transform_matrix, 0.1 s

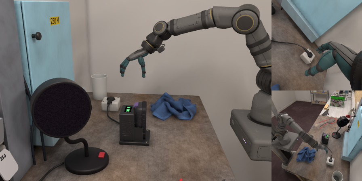R 601 -74 162, 7 1 -100, 99 12 7, 76, tips 12 -5 104, 18 84 105, 3 84 105. Camera 506 999 447, 7 -95 -31, -100 -8 1
matrix: -0.122 0.990 0.073 0.601 0.993 0.121 0.011 -0.074 0.002 0.073 -0.997 0.162; gripper: 0.076; thumb: 0.012 -0.005 0.104; index: 0.018 0.084 0.105; middle: 0.003 0.084 0.105

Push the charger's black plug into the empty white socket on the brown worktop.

done
